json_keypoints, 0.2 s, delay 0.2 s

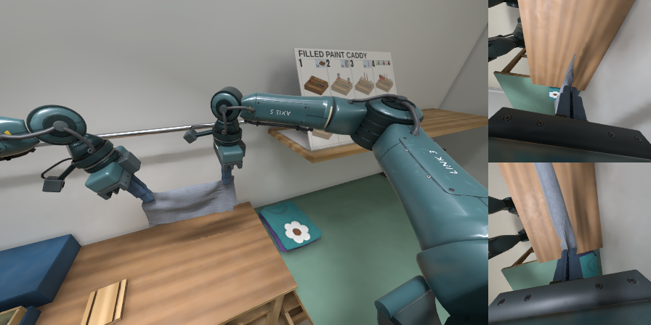R 486 -112 311, 10 5 -99, 100 1 10, 2. L 485 88 311, 9 -38 -92, 100 1 9, 2. Base. Head -20 30. Camera 114 -31 583, 81 -30 -50, -34 -94 0
{"right": {"points": [474.3, -118.7, 430.3, 475.1, -112.5, 310.0, 497.2, -112.4, 312.2]}, "left": {"points": [474.4, 133.5, 421.4, 495.8, 88.3, 311.7, 473.7, 88.0, 309.8]}, "base": [0.0, 0.0, 0.000], "head": [-0.350, 0.523]}

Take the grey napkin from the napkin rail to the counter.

{"right": {"points": [479.1, -117.9, 393.5, 476.6, -112.1, 273.3, 496.6, -111.9, 274.5]}, "left": {"points": [478.0, 134.6, 383.1, 494.7, 89.7, 272.6, 474.7, 89.5, 271.5]}, "base": [0.0, -0.1, 0.000]}
